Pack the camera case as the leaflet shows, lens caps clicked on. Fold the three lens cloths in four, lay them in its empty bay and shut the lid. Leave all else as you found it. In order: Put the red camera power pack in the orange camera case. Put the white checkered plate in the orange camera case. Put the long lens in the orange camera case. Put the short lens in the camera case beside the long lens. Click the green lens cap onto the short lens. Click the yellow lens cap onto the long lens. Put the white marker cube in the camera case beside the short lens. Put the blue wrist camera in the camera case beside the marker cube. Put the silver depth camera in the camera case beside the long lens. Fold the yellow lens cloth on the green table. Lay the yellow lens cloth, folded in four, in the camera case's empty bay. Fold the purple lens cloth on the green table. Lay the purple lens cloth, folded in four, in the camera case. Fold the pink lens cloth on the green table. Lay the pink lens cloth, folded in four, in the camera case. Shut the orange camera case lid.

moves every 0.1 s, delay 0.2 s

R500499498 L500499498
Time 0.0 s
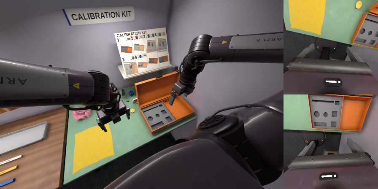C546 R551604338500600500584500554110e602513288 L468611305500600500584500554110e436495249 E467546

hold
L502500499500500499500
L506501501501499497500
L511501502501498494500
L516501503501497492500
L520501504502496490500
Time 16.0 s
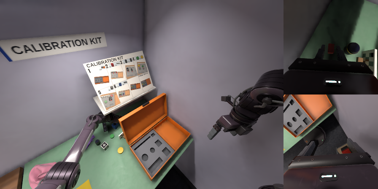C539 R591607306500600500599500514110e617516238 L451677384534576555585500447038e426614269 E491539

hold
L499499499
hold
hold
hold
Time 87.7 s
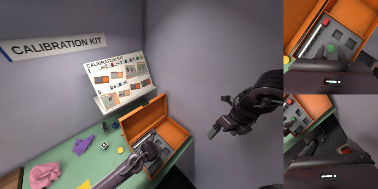C539 R591607306500600500599500514110e616516239 L516663317517588543593500463047e431628243 E491539

L467497485499498500500
L468498485499498500500
L468499485499497500506
L465502491499496501500
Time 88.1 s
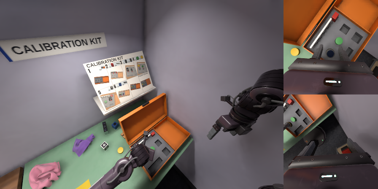C539 R591607306500600500599500515110e617516239 L503661311516589543594500466052e422628235 E491539

L461505497499494501500
L459507500498493500500
L458508501498493500500
L459508500498494501500
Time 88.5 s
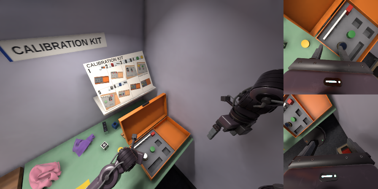C539 R591607306500600500599500515110e617516239 L486662308512590542596500473058e416626219 E491539

L460508502498494501500
L468513509497496501500
L476519516496498502500
L480522520496500501500
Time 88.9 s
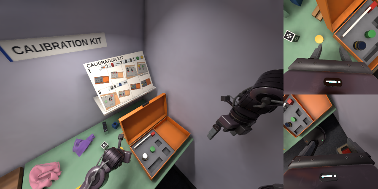C539 R591607306500600500599500515110e617516240 L470666308509591540598499481058e421626208 E491539

L482521519496500501500
L489517512
L496512506
L499510503
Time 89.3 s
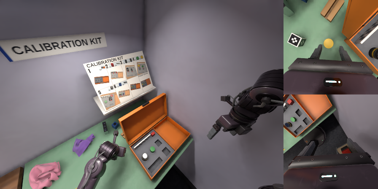C539 R591607306500600500599500514110e617516239 L461675316507594535598499482058e432629211 E491539

L500511503500500500500
L500511504
L500510504
L500506502
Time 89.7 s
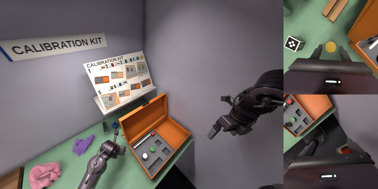C539 R591607306500600500599500514110e617516239 L461681319506594534598500482058e432629214 E491539

hold
hold
L499500497500500500494
L499500496
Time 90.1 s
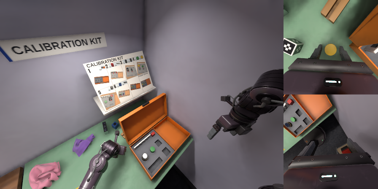C539 R591607306500600500599500515110e617516239 L461683320506594534598500482058e431629215 E491539

hold
hold
hold
hold
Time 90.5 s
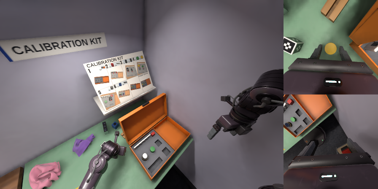C539 R591607306500600500599500514110e617516239 L461683320506594534598500482057e431629214 E491539

L500500499
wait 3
L499500499500500500460
L499500499500500500460
L499499499500500500460
hold
hold
L500500499500500500460
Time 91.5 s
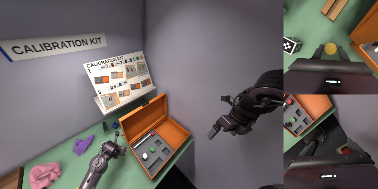C539 R591607306500600500599500514110e617516239 L461684319506594534598500482049e431629215 E491539

L500500499500500500490
L499500499500500500490
L499500499500500500490
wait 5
L498485496
L498471493
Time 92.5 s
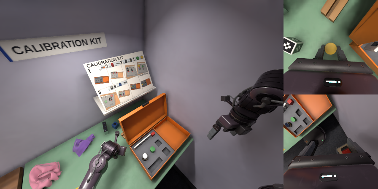C539 R591607306500600500599500514110e617516239 L461684320506594534598500482039e431629215 E491539

L498465491
L499467490
L507476489502501499500
L515486486504502499500
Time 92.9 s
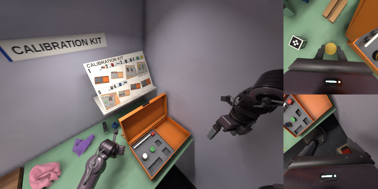C539 R591607306500600500599500514110e617516239 L460674317506594534598500482039e434629212 E491539

L519489484504502499500
L519489484504502499500
L520489484505502499500
L521490485504502499500
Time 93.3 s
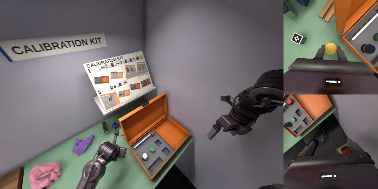C539 R591607306500600500599500514110e617516239 L466666312508592538598500480039e429628208 E491539

L525494490501504499500
L531498497498505500500
L535499500497505501500
L535499501497505501500
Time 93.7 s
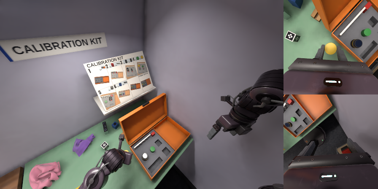C539 R591607306500600500599500515110e617516240 L476662306510590542597500477039e416625212 E491539

L535499500497505500500
L534499500497505500500
L534499500497505501500
L532499500497505501500
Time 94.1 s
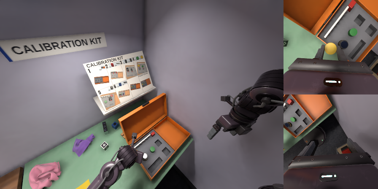C539 R591607306500600500599500514110e617516239 L491662306511592536595500469039e422628223 E491539

L519499500498503500500
L506499499
hold
hold
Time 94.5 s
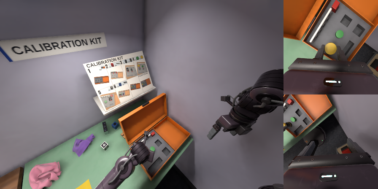C539 R591607306500600500599500514110e616516239 L504662307512594532593500463039e431630230 E491539

hold
hold
L499503500
L499506499
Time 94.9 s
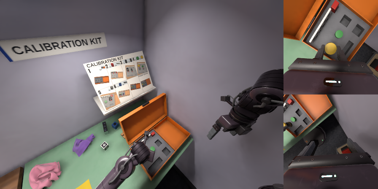C539 R591607306500600500599500515110e617516239 L504662307513594532593500463039e431630230 E491539

L499507499
L499507499
L500507499
L500507499
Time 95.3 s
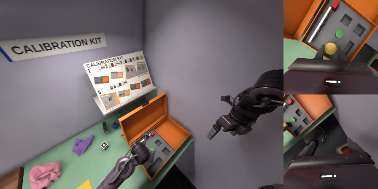C539 R591607306500600500599500514110e616516239 L504664307513594532593500463039e430630230 E491539

hold
hold
hold
hold
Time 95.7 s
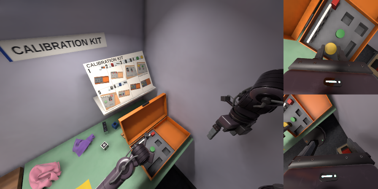C539 R591607306500600500599500515110e617516239 L504667307513594532593500463039e430630230 E491539

L499500499
L499501498
L499502498
hold
L499502499
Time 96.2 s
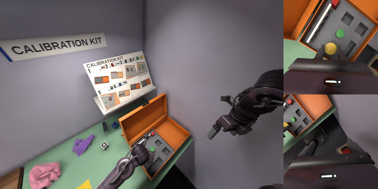C539 R591607306500600500599500514110e617516239 L504667307513594532593500463039e430630230 E491539

L499502499
L499502499
L499502499
L499503499
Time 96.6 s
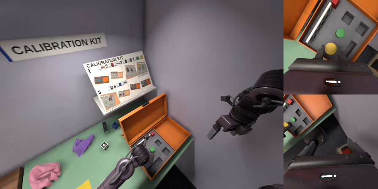C539 R591607306500600500599500514110e617516239 L504668307513594532593500463039e429630230 E491539

L499504499
L499504499
L499503500
L499502499
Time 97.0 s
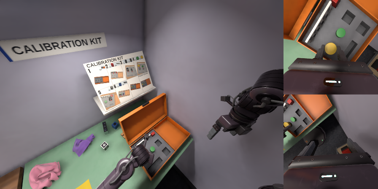C539 R591607306500600500599500514110e617516239 L504670307513594532593500463039e429630230 E491539

L499503499
hold
L499500499500500500500
hold
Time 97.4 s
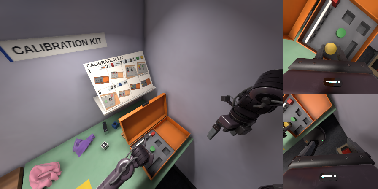C539 R591607306500600500599500514110e617516240 L504670307513594532593500463039e429630231 E491539

hold
hold
hold
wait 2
L499502499
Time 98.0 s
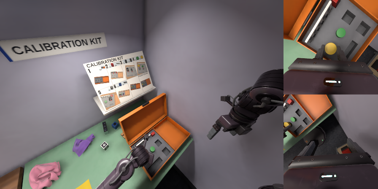C539 R591607306500600500599500514110e617516240 L504670307513594532593500463039e428630230 E491539

L499505499
L499507499
L499508499
L500508500
hold
L499509500
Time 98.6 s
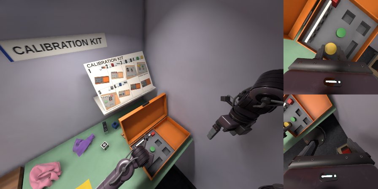C539 R591607306500600500599500514110e617516240 L504670307513593533593500463039e428629231 E491539

hold
L499509500499500501500
hold
hold
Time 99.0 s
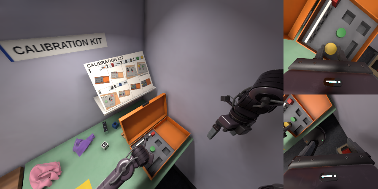C539 R591607307500600500599500515110e617516241 L504670307513594533593500463040e428630231 E491539

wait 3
L499509499
hold
hold
L499501500
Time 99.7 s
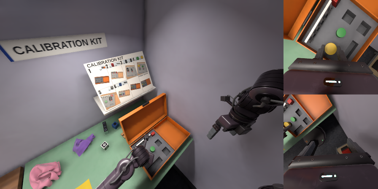C539 R591607306500600500599500515110e617516240 L504671307513594533593500463039e428629232 E491539

L499501499
L499499499
L499496499
hold
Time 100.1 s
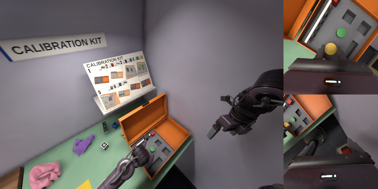C539 R591607306500600500599500515110e616516240 L504670307512594532593500463039e428629231 E491539

hold
hold
hold
L500500499
L500501499500500500512
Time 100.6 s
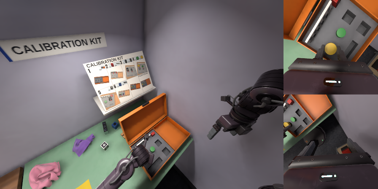C539 R591607306500600500599500514110e616516239 L504670307512594532593500463039e429630231 E491539

hold
hold
hold
hold
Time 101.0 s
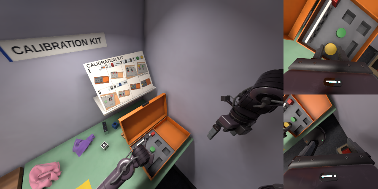C539 R591607306500600500599500514110e617516239 L504670307512594532593500463051e429630231 E491539

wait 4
L498490498502500499503
L497481498505499498500
L496477497505498498500
L494479497505498498504
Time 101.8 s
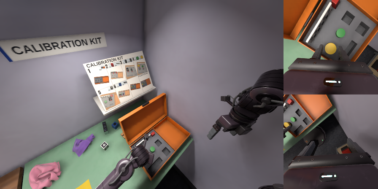C539 R591607306500600500599500514110e616516239 L503667306513593534593500464051e428629231 E491539

L483486498506498497500
L470495498507499497500
L464499496507499498500
L463500496507499498500
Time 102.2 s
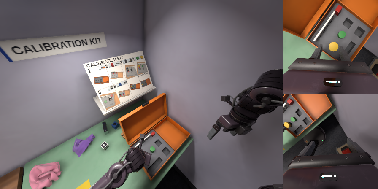C539 R591607306500600500599500514110e616516239 L498660306515589542594500466055e419627231 E491539

L463500497507499497500
L464500497507498497500
L464500497508498498500e462472487
L463500499507499498500e464469487
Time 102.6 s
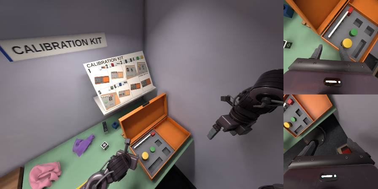C539 R591607306500600500599500515110e617516239 L483660305518584551595499468055e403620222 E491539

L462502505504502499500e474474486
L461504509501505500500e480479491
L460506511499507500500
L459506512498507500500
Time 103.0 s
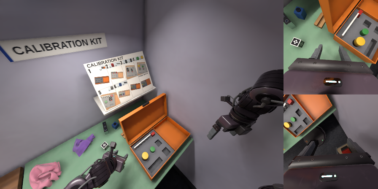C539 R591608306500600500599500515110e617516240 L466661306520579558594500467055e389608216 E491539

L459505512499507501500
L460505512499507501500
L461505512499507500500
L460505513499507500500
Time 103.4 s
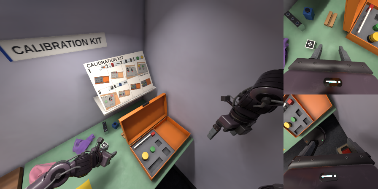C539 R591607306500600500599500514110e617516239 L447664312527580553590500455055e379597216 E491539

L460505513499507501500
L463505512499506501500
L480510510500504500500
L497515509
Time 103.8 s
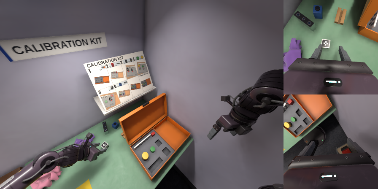C539 R591607306500600500599500514110e617516239 L430666318531581549585500447055e376591218 E491539

L506517507
L507516507
L506517507
L505516507
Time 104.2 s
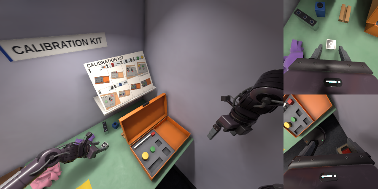C539 R591607306500600500599500514110e617516239 L430673322532581549584499445055e379597221 E491539

L502509504
L501503500
hold
hold
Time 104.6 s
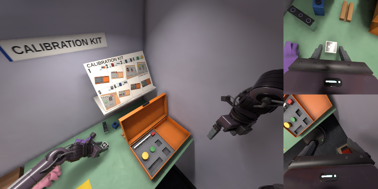C539 R591607306500600500599500514110e617516239 L432678324532581549584500445055e382601223 E491539

L500499499500500500460
L500499499500500500460
L500499499500500500460
hold
L499499499500500500460
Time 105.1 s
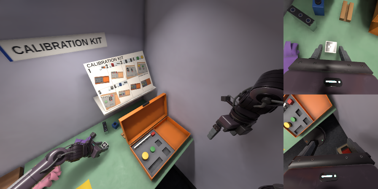C539 R591607306500600500599500514110e617516239 L432678324532581549584500446049e382601223 E491539

L499500499500500500462
hold
hold
hold
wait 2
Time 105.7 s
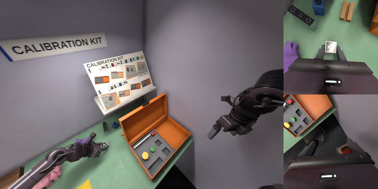C539 R591607306500600500599500514110e617516239 L432678324532581549584500445037e382601223 E491539

L501489499
L502478498
L502473497
L504475496
L514481492500499500500
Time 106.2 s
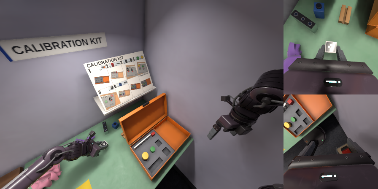C539 R591607306500600500599500514110e617516239 L432672324532581549584500446037e380599222 E491539

L526487487501498500500
L532491484502497499500
L533491483502497499500
L533491483501498499500
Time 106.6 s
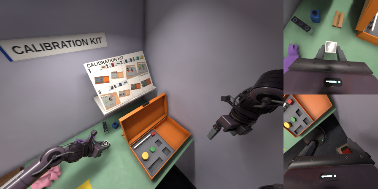C539 R591607306500600500599500514110e617516239 L440664320531581550585500447037e379597221 E491539

L532491484501498499500
L532492484501497499500
L532491484501497499500
L532491483501498500500
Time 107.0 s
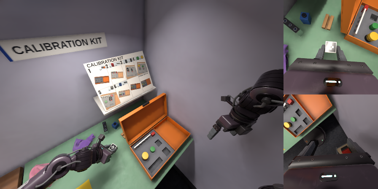C539 R591607306500600500599500514110e617516239 L454661313530580553587500451037e381600219 E491539

L533491485501498500500
L536494492501500499500
L539496500501504499500
L541497504501505500500
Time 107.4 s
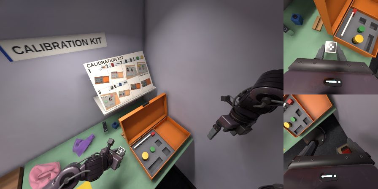C539 R591607306500600500599500514110e617516239 L469657307529579555589500454037e387606217 E491539

L541498504500505500500e526522521
L541498503500505500500e526519522
L541497503500505500500e527517522
L541497502500505500500
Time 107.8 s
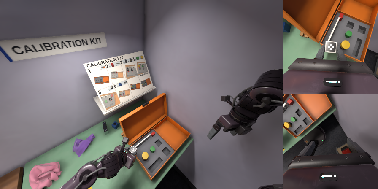C539 R591607306500600500599500514110e617516239 L487656309532578553585500448037e397616223 E491539

L540498503500506499500
L535500509500508500500
L530502516499510501500
L528503519498511501500
